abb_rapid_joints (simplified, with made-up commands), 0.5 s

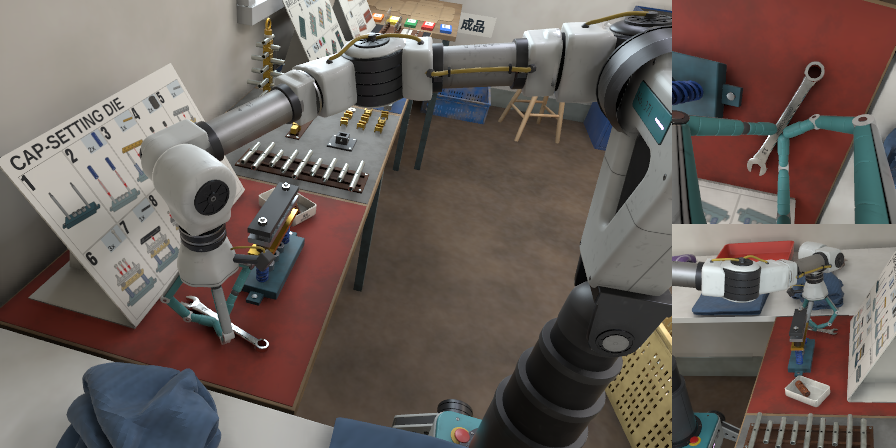R joints 83 1 -96 59 -96 82 166, 569 125 -16, -2 -4 -100, 29 96 -4, 6, tips 0 -17 166, 5 3 167, -5 2 167. Torso joints 312. Base. Camera 313 575 597, 15 -79 -60, -96 -25 9
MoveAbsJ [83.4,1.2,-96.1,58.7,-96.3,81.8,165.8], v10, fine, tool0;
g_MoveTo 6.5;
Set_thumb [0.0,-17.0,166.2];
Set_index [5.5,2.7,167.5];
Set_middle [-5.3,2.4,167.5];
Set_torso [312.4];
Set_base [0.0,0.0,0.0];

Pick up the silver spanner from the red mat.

MoveAbsJ [84.7,1.5,-95.5,59.7,-95.6,83.0,166.3], v40, fine, tool0;
g_MoveTo 0.0;
Set_thumb [0.0,-10.9,163.2];
Set_index [-3.4,-1.6,162.3];
Set_middle [3.8,-1.9,162.3];
Set_base [0.0,0.1,0.0];
